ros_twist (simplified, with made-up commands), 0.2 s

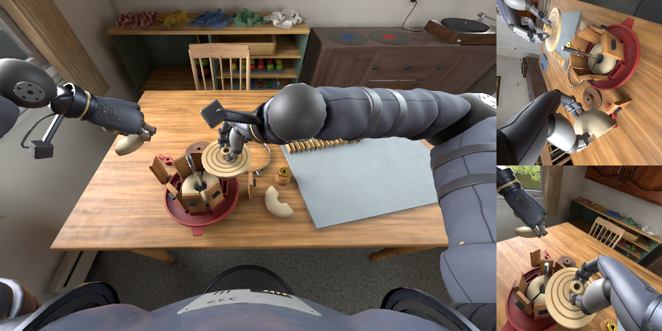R 402 54 252, -4 34 -94, 95 31 7, 19, tips 15 28 124, 24 63 125, 6 62 125, -10 43 56, -22 41 51. L 487 318 221, 48 27 -84, -11 96 24, 35, tips 14 -19 124, 24 -70 126, 6 -68 125, -10 -43 56, -22 -41 51. Base. Camera 124 0 570, 60 1 -80, 2 -100 0

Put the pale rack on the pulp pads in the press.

right_twist: {linear: {x: 0.009, y: 0.147, z: 0.098}, angular: {x: -0.06, y: 0.00, z: -0.60}}
right_gripper: {position: 0.004}
right_thumb: {thumb_x: 0.000, thumb_y: 0.000, thumb_z: 0.000}
right_index: {index_x: 0.000, index_y: 0.000, index_z: 0.000}
right_middle: {middle_x: 0.000, middle_y: 0.000, middle_z: 0.000}
right_ring: {ring_x: 0.000, ring_y: 0.000, ring_z: 0.000}
right_little: {little_x: 0.000, little_y: 0.000, little_z: 0.000}
left_twist: {linear: {x: 0.000, y: 0.000, z: 0.000}, angular: {x: 0.00, y: 0.00, z: 0.00}}
left_gripper: {position: 0.020}
left_thumb: {thumb_x: 0.000, thumb_y: 0.000, thumb_z: 0.000}
left_index: {index_x: 0.000, index_y: 0.000, index_z: 0.000}
left_middle: {middle_x: 0.000, middle_y: 0.000, middle_z: 0.000}
left_ring: {ring_x: 0.000, ring_y: 0.000, ring_z: 0.000}
left_little: {little_x: 0.000, little_y: 0.000, little_z: 0.000}
cmd_vel: {linear: {x: 0.000, y: 0.000}, angular: {z: 0.00}}
